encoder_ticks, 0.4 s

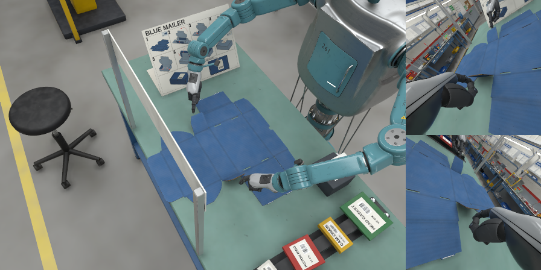R joints 59 40 -64 65 84 -47 -32, 590 -258 43, 0 0 -100, 71 70 0, 0, tips 32 78 94, 29 110 122, 5 40 64. L joints 84 40 -107 64 116 -32 -37, 600 244 63, 0 0 -100, -70 71 0, 0, tips 32 -78 95, 29 -110 121, 6 -40 64. Torso joints 352. Base. Camera 1007 574 1135, -27 -49 -83, -88 48 0
2725,2502,1325,2787,3005,1509,1679,0,32,78,94,29,110,122,5,40,64,3008,2499,830,2780,3371,1689,1632,0,32,-78,95,29,-110,121,6,-40,64,352,0,0,2048

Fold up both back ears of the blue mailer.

2733,2470,1304,2824,2937,1516,1774,0,32,78,94,29,110,122,5,39,65,3030,2448,783,2804,3321,1730,1737,0,32,-78,95,29,-110,121,5,-41,64,352,0,0,2048
